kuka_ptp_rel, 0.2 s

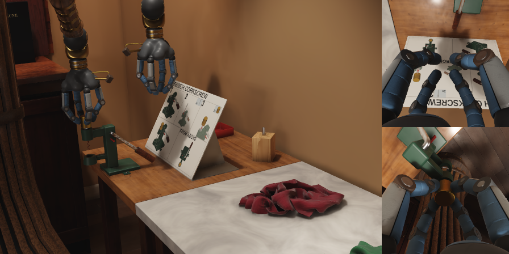R joints -7 85 -135 110 66 -50 -116, 366 115 212, 0 0 -100, -45 -89 0, 30, tips 0 -27 179, 25 2 178, -1 23 178, -24 -1 179. L joints 65 69 -110 114 62 -82 73, 561 292 298, 0 0 -100, -95 -32 0, 29, tips 0 25 179, 24 0 179, 0 -24 179, -24 0 179. Torso joints 658. Base. Camera 1671 -1134 699, -54 79 -29, 83 55 -5

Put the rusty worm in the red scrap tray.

R: PTP_REL {A1 -2.52, A2 2.61, A3 -2.83, A4 -0.04, A5 1.42, A6 4.14, A7 -21.40}
R: GRIP(15.0)
L: GRIP(28.8)
